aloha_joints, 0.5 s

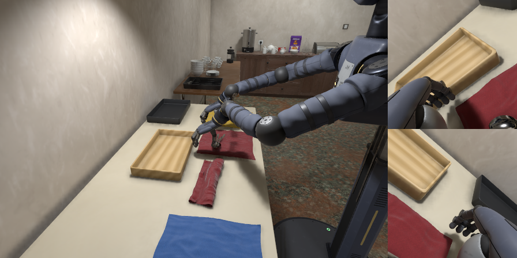R joints 59 36 -76 75 42 -49 42, 664 -199 856, 1 0 -100, 99 13 1, 64, tips 15 8 124, 21 86 126, 4 86 125, -13 86 122, -26 82 111. L joints 59 15 -78 75 24 -71 74, 632 37 856, 1 0 -100, -99 -13 -1, 61, tips 15 -8 124, 21 -85 125, 4 -85 125, -12 -85 122, -28 -87 110. Torso joints 754. Base. Camera 375 970 1409, 29 -85 -44, -95 -32 -1
[1.022, 0.256, -1.368, 1.304, 0.419, -1.247, 1.286, 0.64, 0.015, -0.008, 0.124, 0.021, -0.085, 0.125, 0.004, -0.085, 0.125, -0.012, -0.085, 0.122, -0.028, -0.087, 0.110, 1.031, 0.624, -1.323, 1.313, 0.742, -0.851, 0.734, 0.66, 0.015, 0.008, 0.124, 0.021, 0.086, 0.126, 0.004, 0.086, 0.125, -0.013, 0.086, 0.122, -0.026, 0.082, 0.111, 0.754, 0.000, 0.000, 0.000]

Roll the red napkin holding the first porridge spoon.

[0.992, 0.236, -1.376, 1.243, 0.391, -1.196, 1.290, 0.64, 0.015, -0.009, 0.124, 0.021, -0.084, 0.125, 0.004, -0.085, 0.125, -0.012, -0.086, 0.122, -0.028, -0.087, 0.110, 1.002, 0.593, -1.326, 1.249, 0.723, -0.803, 0.726, 0.66, 0.015, 0.008, 0.124, 0.021, 0.086, 0.126, 0.004, 0.086, 0.125, -0.013, 0.087, 0.122, -0.027, 0.086, 0.110, 0.754, 0.000, 0.000, 0.000]
